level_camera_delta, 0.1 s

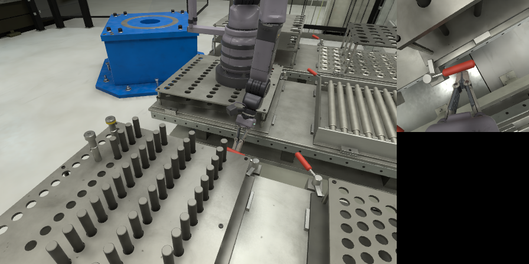R 121 504 574, -27 89 -35, -79 0 61, 0. Camera 546, 0 61 79, 100 1 0

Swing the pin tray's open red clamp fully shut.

R493458509499503500540
